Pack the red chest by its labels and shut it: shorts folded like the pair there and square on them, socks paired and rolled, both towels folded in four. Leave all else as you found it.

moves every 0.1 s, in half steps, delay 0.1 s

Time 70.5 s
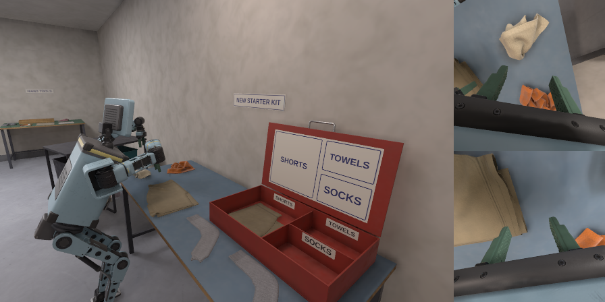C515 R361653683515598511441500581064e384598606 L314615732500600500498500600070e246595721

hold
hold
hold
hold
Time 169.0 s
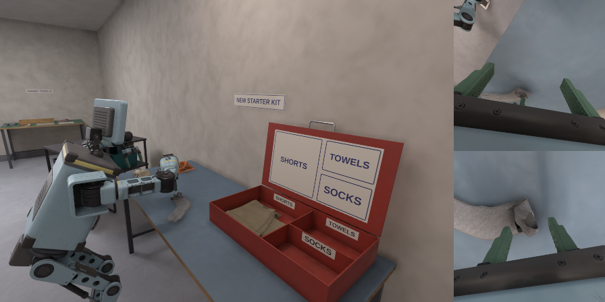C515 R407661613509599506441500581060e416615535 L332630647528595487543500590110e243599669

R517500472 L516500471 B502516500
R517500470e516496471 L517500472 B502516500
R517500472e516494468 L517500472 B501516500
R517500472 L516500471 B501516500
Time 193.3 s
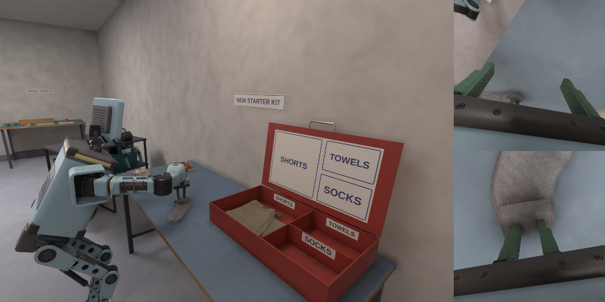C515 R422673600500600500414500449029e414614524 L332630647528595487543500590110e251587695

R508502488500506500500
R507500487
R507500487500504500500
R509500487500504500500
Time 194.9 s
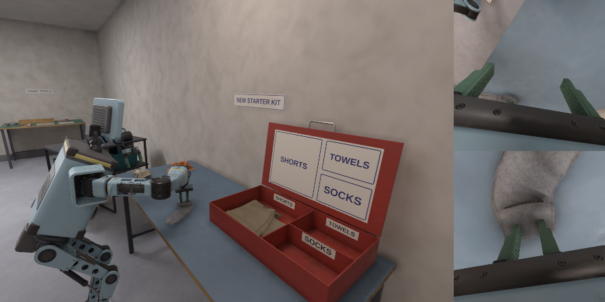C515 R429674588500600500406500465029e415614514 L332630647528595487543500590110e251588695

R503472494
R501466496
R498466496500502500504
R496476496500516500500
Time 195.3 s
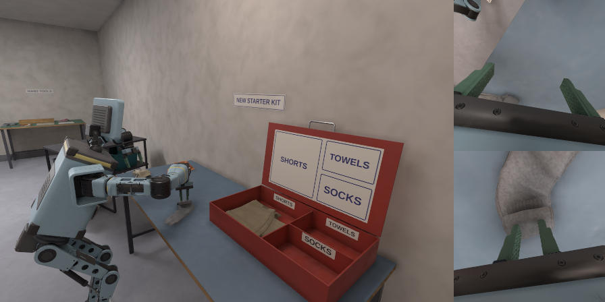C515 R430668587500600500406500466029e415612512 L332630647528595487543500590110e251588695

R493486499501530499504
R490492502503536500500e500490492
R489492503503538500504
R489490500501538499500
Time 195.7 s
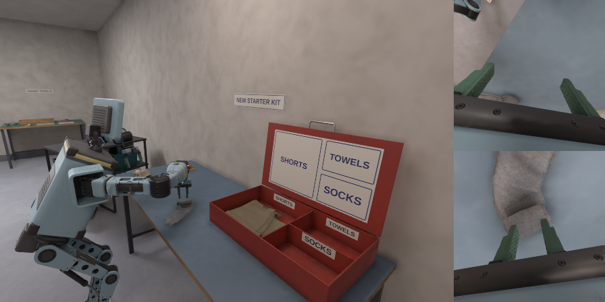C515 R428665587501600502401501488041e415610510 L332630647528595487543500590110e251588695

R489490500501536499503
R490492502503536500500
R490492502503536500504
R489492500503538500500
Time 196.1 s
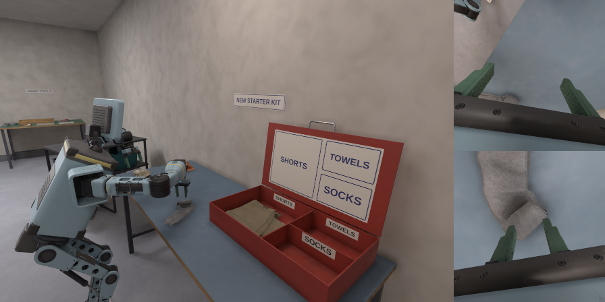C515 R426663587502600503401502516048e415610510 L332630647528595487543500590110e251588695

R489492500501538499503
R489492500501536499500
R490490502503536500504e500492500
R490490502503538500500e500492500
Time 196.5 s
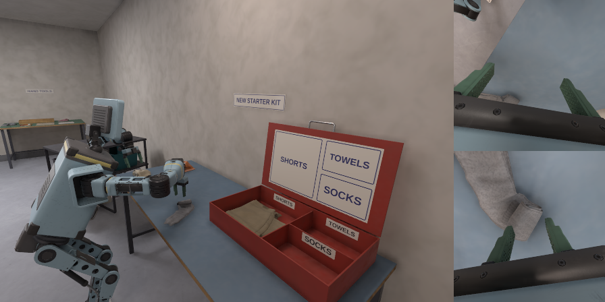C515 R423661587504600504410502543055e415609509 L332630647528595487543500590110e251588695

R489492500501538499504e500492500
R489492500501536499500
R490492502503536500503
R490490502503536500500
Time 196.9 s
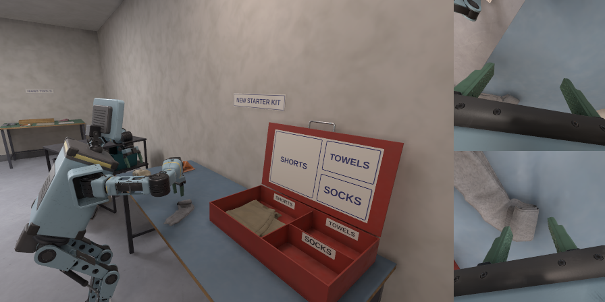C515 R421659587506600504426501567062e415608509 L332630647528595487543500590110e251588695

R489490500503538500504
R489490500501538499500
R490492502501534499500
R494496503501520499500
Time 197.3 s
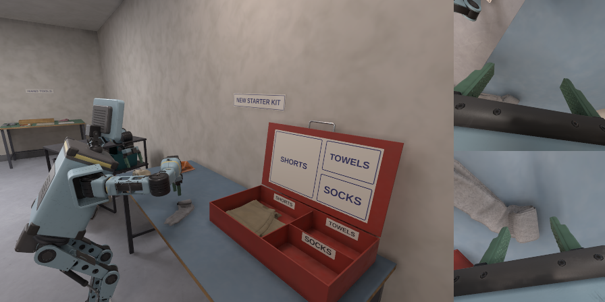C515 R419657588507600504448500585066e415607509 L332630647528595487543500590110e251588695

hold
R500500500
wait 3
R501500499
hold
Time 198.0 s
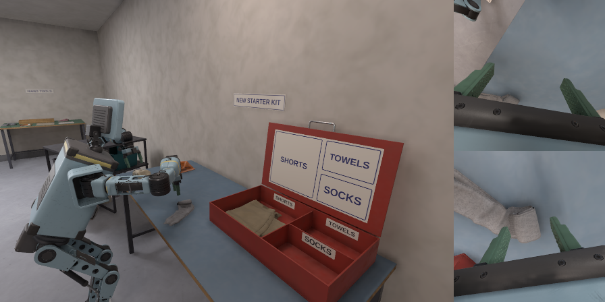C515 R418656588508600504453500588066e415607509 L332630647528595487543500590110e251588695

hold
hold
R514516502497502500503
R528532505492502500504
R534540504490502499500e501508525
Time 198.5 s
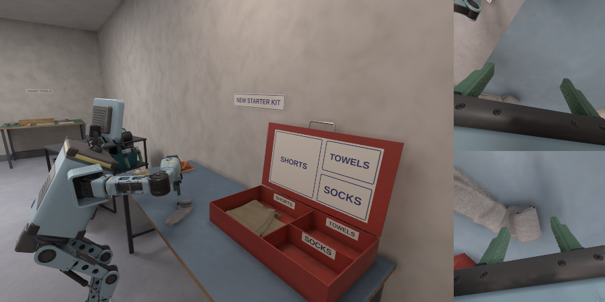C515 R420658588508600503453501588069e415607510 L332630647528595487543500590110e251588695

R534538504491502498500e499506521
R533536506491502498500
R530536506491502498500
R519536504493502499503
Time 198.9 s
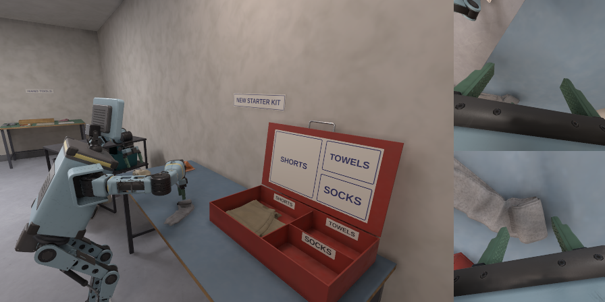C515 R427666589509600496455508589070e415609515 L332630647528595487543499590110e251587695

R507530501
R500530500
R499530499
R500530500
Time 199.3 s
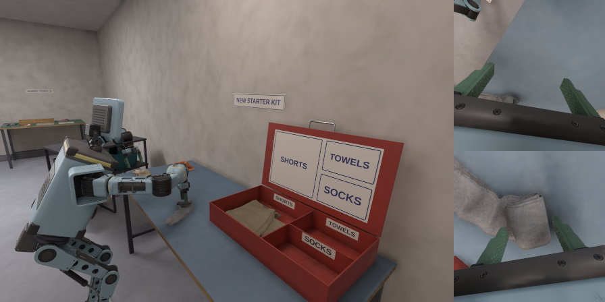C515 R430673589509599492456511589073e415613518 L332630647528595487543500590110e251587695

R500528500500500500497
R501516499499500499500
R501504496499500499497
R501500496497500497500
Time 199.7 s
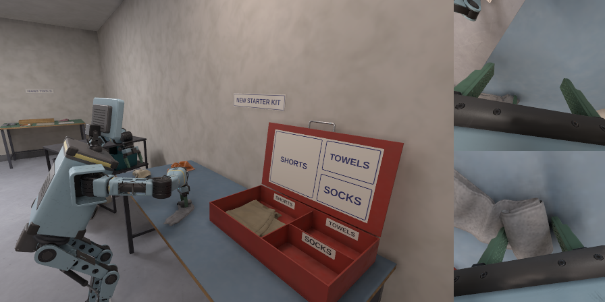C515 R429679589509599492456511589070e415616518 L332630647528595487543500590110e251587695

R503500494497500497497
R503500494496500499500
R503500494496500499497
R503502494496500499500
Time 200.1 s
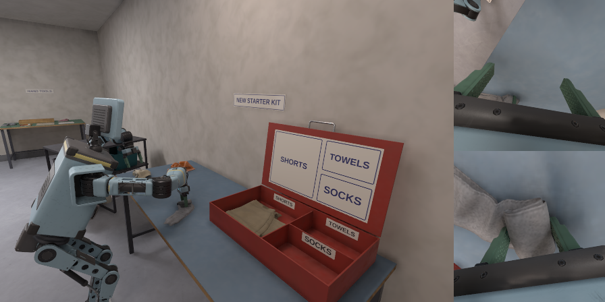C515 R430679588511599490456514589064e415615518 L332630647528595487543500590110e251587695

R504502496497500497497
R504502493497500497500
R505502491494500497497
hold
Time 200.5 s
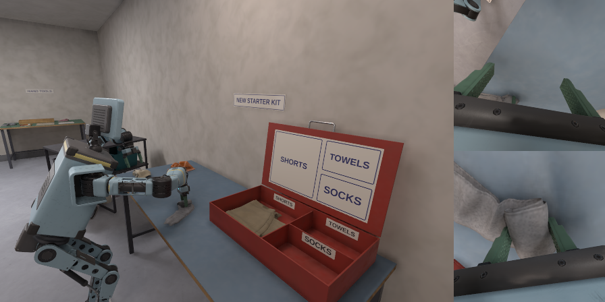C515 R430679588512599488456516588059e415615519 L332630647528595487543500590110e251587695

R505502494494500497497
R505502491
R505502491497502497497
R505502491497502497500
